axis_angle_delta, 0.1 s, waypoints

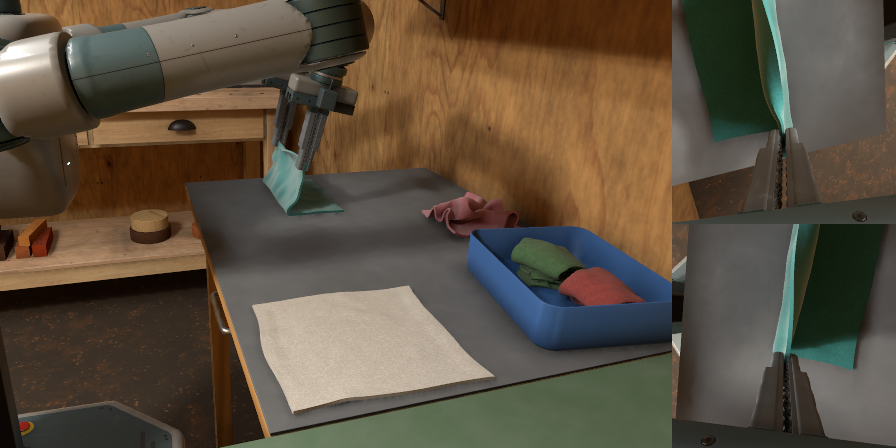R 547 56 906, -23 6 -97, 97 5 -23, 3. L 538 260 907, -23 -1 -97, -97 -4 23, 5. Base. Camera 275 -1039 1203, 28 89 -35, 96 -29 3

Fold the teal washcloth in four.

right position: 4.0 0.1 -2.7; rotation: -0.04 1.00 0.08 6.7; gripper: 0.0
left position: 3.9 0.2 -2.7; rotation: -0.03 1.00 0.01 6.9; gripper: 0.7
base: 0.0 0.0 0.0
